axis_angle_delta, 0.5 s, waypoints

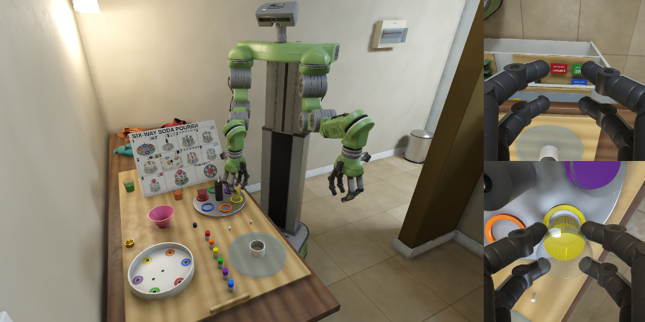R 527 53 95, 0 0 -100, -98 21 0, 27, tips 18 -21 146, 18 22 146, -18 21 146, -18 -21 146. L 495 477 192, 0 0 -100, 55 84 0, 26, tips 19 21 146, 18 -21 146, -18 -21 146, -18 22 146. Base. Camera 1322 587 719, -75 -47 -46, -53 85 -1

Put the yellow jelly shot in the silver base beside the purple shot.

right position: 0.0 0.1 -1.5; gripper: 1.3; thumb: 0.0 0.5 -0.2; index: 0.1 -0.7 -0.2; middle: 0.1 -0.7 -0.2; ring: 0.1 0.7 -0.2
left position: 0.0 0.0 0.0; gripper: 2.6; thumb: 0.0 0.1 0.0; index: 0.0 0.0 0.0; middle: 0.0 0.1 -0.1; ring: 0.0 0.0 0.0
base: 0.0 0.0 0.0
